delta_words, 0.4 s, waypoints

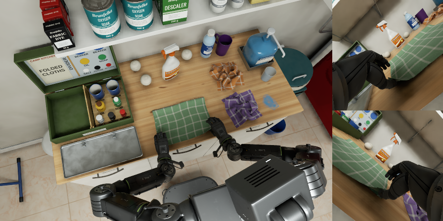R 238 1138 362, -23 84 49, -36 -54 76, 39, tips 13 13 104, 17 65 105, 3 65 105, -11 66 103, -23 67 92. L -4 1138 288, -9 84 54, 12 54 -83, 40, tips 13 -13 104, 18 -66 105, 3 -66 105, -11 -66 102, -23 -68 92. Base. Camera 2077, 1 93 37, 100 -1 0

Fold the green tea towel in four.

R right 4 up 38 near 11 tipaway 0t500500500i500501499m501501500r500500500l500500500 L right 3 up 38 near 11 tipaway 0 close 1t500500500i500501500m500500500r500500500l500500500 B500500500
